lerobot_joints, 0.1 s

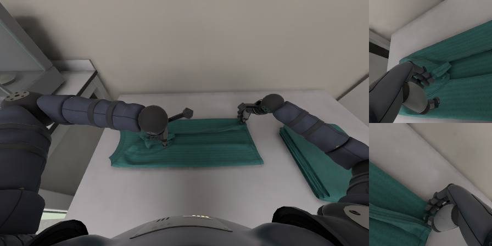R joints 39 62 -45 105 49 -66 37, 544 -338 27, -8 0 -100, 100 0 -8, 8, tips 15 36 124, 21 59 125, 4 61 125, -12 61 122, -28 63 109. L joints 86 30 -93 130 62 -101 119, 390 71 99, -20 -7 -98, -92 -33 21, 33, tips 15 -23 124, 21 -70 125, 4 -71 125, -13 -71 122, -27 -73 109. Torso joints 564. Base. Head -3 52. Camera 126 -4 548, 62 -3 -78, -5 -100 0
{"right_j1.pos": 38.8, "right_j2.pos": 61.7, "right_j3.pos": -45.2, "right_j4.pos": 105.2, "right_j5.pos": 49.1, "right_j6.pos": -66.4, "right_j7.pos": 37.5, "right_grip.pos": 9, "right_thumb_x.pos": 15.5, "right_thumb_y.pos": 36.2, "right_thumb_z.pos": 123.7, "right_index_x.pos": 20.8, "right_index_y.pos": 58.8, "right_index_z.pos": 124.9, "right_middle_x.pos": 3.9, "right_middle_y.pos": 60.6, "right_middle_z.pos": 125.4, "right_ring_x.pos": -12.2, "right_ring_y.pos": 61.4, "right_ring_z.pos": 121.7, "right_little_x.pos": -27.9, "right_little_y.pos": 63.2, "right_little_z.pos": 108.9, "left_j1.pos": 86.1, "left_j2.pos": 29.7, "left_j3.pos": -93.0, "left_j4.pos": 130.5, "left_j5.pos": 62.5, "left_j6.pos": -101.2, "left_j7.pos": 118.9, "left_grip.pos": 34, "left_thumb_x.pos": 15.0, "left_thumb_y.pos": -22.8, "left_thumb_z.pos": 124.0, "left_index_x.pos": 21.2, "left_index_y.pos": -70.1, "left_index_z.pos": 125.1, "left_middle_x.pos": 4.1, "left_middle_y.pos": -70.8, "left_middle_z.pos": 125.1, "left_ring_x.pos": -12.6, "left_ring_y.pos": -70.7, "left_ring_z.pos": 121.6, "left_little_x.pos": -27.4, "left_little_y.pos": -73.0, "left_little_z.pos": 108.8, "t1.pos": 563.5, "forward.pos": 0.0, "left.pos": 0.0, "turn_left.pos": 0.0, "pan.pos": -2.9, "tilt.pos": 51.6}

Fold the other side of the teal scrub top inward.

{"right_j1.pos": 38.0, "right_j2.pos": 61.4, "right_j3.pos": -45.5, "right_j4.pos": 104.6, "right_j5.pos": 48.1, "right_j6.pos": -65.2, "right_j7.pos": 37.7, "right_grip.pos": 13, "right_thumb_x.pos": 15.4, "right_thumb_y.pos": 32.7, "right_thumb_z.pos": 124.6, "right_index_x.pos": 20.9, "right_index_y.pos": 60.3, "right_index_z.pos": 125.5, "right_middle_x.pos": 3.9, "right_middle_y.pos": 61.2, "right_middle_z.pos": 125.8, "right_ring_x.pos": -12.2, "right_ring_y.pos": 61.3, "right_ring_z.pos": 121.8, "right_little_x.pos": -27.9, "right_little_y.pos": 63.1, "right_little_z.pos": 108.9, "left_j1.pos": 86.1, "left_j2.pos": 29.7, "left_j3.pos": -93.0, "left_j4.pos": 130.5, "left_j5.pos": 62.5, "left_j6.pos": -101.1, "left_j7.pos": 118.9, "left_grip.pos": 34, "left_thumb_x.pos": 14.9, "left_thumb_y.pos": -22.3, "left_thumb_z.pos": 124.2, "left_index_x.pos": 21.1, "left_index_y.pos": -70.5, "left_index_z.pos": 125.1, "left_middle_x.pos": 4.2, "left_middle_y.pos": -71.4, "left_middle_z.pos": 125.0, "left_ring_x.pos": -12.7, "left_ring_y.pos": -70.2, "left_ring_z.pos": 121.5, "left_little_x.pos": -27.7, "left_little_y.pos": -72.3, "left_little_z.pos": 109.0, "t1.pos": 563.5, "forward.pos": 0.2, "left.pos": 0.0, "turn_left.pos": 0.0, "pan.pos": -3.0, "tilt.pos": 51.5}
